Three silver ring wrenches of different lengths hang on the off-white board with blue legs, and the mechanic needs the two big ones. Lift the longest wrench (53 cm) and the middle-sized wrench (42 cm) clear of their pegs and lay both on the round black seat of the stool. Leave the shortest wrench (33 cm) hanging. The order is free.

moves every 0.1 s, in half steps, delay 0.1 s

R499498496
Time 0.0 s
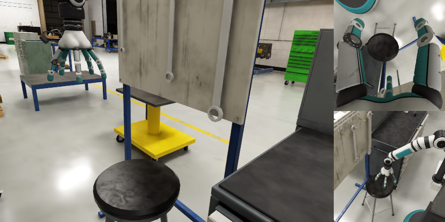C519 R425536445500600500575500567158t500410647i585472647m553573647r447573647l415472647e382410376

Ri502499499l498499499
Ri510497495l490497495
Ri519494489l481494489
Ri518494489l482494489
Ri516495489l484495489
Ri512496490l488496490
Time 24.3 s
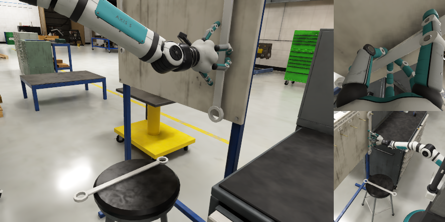C519 R550514440574501567567500426028t500479646i598468641m510519646r488519645l401468640e419472354

R466466477
R457474466i495502502m496479490l502501501
R458484464l500500499
R460490464
R461492467i498500501m498478490r507483491l502500501
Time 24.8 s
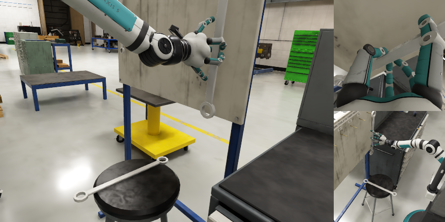C519 R541509433574501567567500426028t500479646i590471644m509519646r487518645l403469641e414457350

R467492469l506502503
R473492475
R484492486
Rm499478490l504501502
hold
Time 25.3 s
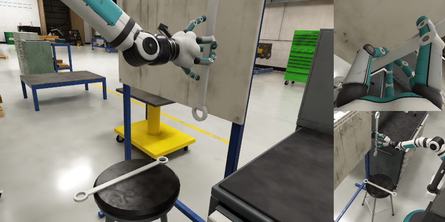C519 R534509427574501567567500426028t500478647i589471645m510519646r487518645l408470644e411451348

hold
hold
hold
R496492499t500524485m499478489r505483491
hold
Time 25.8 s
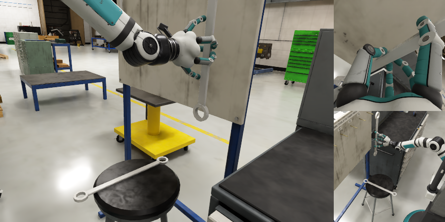C519 R534509427574500567567500426028t500478647i589471645m510518646r487518645l410471645e411450348

Rm500477490
hold
hold
R491502495500502500500
R483512488499502502500
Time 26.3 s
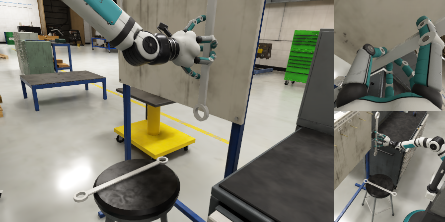C519 R534509427574500567567500426028t500478647i589471645m511518646r487518645l410471645e411450348

R473524482498502506500t499525485m501478490r504484492
R466532475497504509500
R460548471493506514500
R452560468489508517500
R444572465486508522500
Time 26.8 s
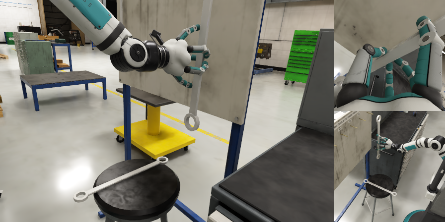C519 R527519421577510563564503423028t500478647i589471645m511517646r487518645l410471645e408445347

R443578465482508526500t499525485m502478490r503484492
R442582466477506528500
R443584469475506529500
R444584472475506529500
R446582472477506530500
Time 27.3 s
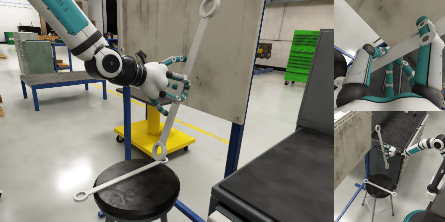C519 R512543412574540554558502418028t500478647i589471645m512517646r487518645l410471645e404441347

R448580473476504532500m502478490r502484492
R448580473476504532500
R448584473476504532500
R447588475478504532500t499526484m502478490r501484493
R451590478478504532500
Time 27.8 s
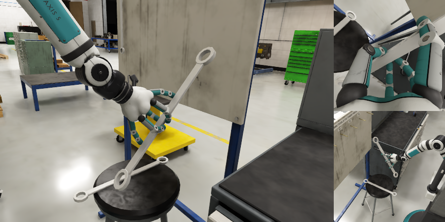C519 R498567405560570539554500416028t500477647i589471645m512517646r488518645l410471645e405444350

R454588481478504531500
R458588487478504531500
R462588495478502531500
R468586506478500531500
R473582516480496531500m503478490r500484493
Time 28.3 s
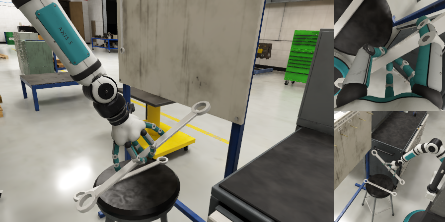C519 R487593401538590521552498415028t500477647i589471645m512517646r488518645l410471645e411457357

R482576527481492529500
R488568538482490527500
R489560547482486526500
R491552548486486522500m502478491r499484494
R492546542489486517500
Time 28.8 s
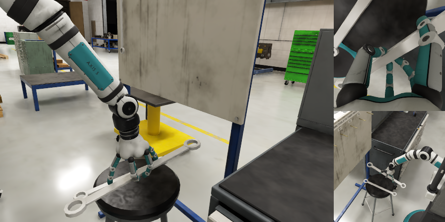C519 R482614410511599506560498420028t500477647i589471645m513517646r488518645l410471645e415483365

R492542533491488514500
R492540523495490509500r497483493
R493538514499494504500
R495532507499498502500
R496522501
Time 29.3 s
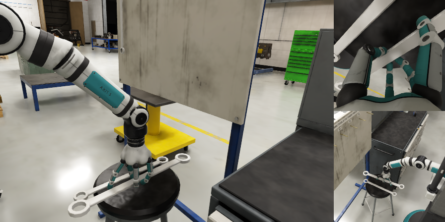C519 R480627417501600500567499425028t500477647i589471645m514517647r488518645l410471645e414504368

R498510499
R499498497
hold
hold
Rr496483494
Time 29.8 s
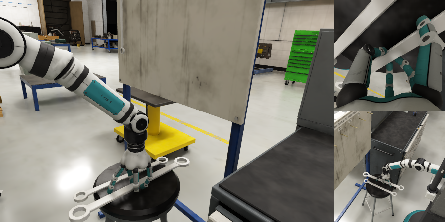C519 R480630417501600500567500425028t500477647i589471645m513517647r488518645l410471645e414506368

hold
R500494500
hold
R501494498
hold
hold
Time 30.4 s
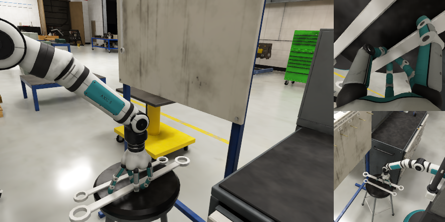C519 R481630418501600500567499425028t500477647i589471645m513517647r488518646l410471645e414507368

hold
R496496499r495482493
R496500499
R498504499
R499506497
R497506497
